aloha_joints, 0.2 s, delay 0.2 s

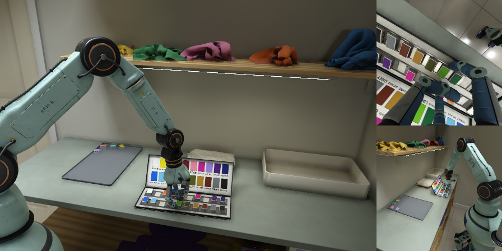R joints 45 39 105 -4 24 -133, 335 -394 852, 1 -17 -99, -4 99 -17, 45, tips 0 28 102, 27 16 147, -28 16 146. Torso joints 289. Base. Camera -494 -592 1476, 91 20 -36, 22 -98 2
[0.779, 0.688, 1.827, -0.070, 0.418, -2.318, 0.32, 0.000, 0.028, 0.102, 0.027, 0.016, 0.147, -0.028, 0.016, 0.146, 0.289, 0.000, 0.000, 0.000]

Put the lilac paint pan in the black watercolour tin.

[0.662, 0.571, 1.946, -0.118, 0.456, -1.975, 0.32, 0.000, 0.028, 0.102, 0.027, 0.015, 0.147, -0.027, 0.016, 0.147, 0.289, 0.000, 0.000, 0.000]
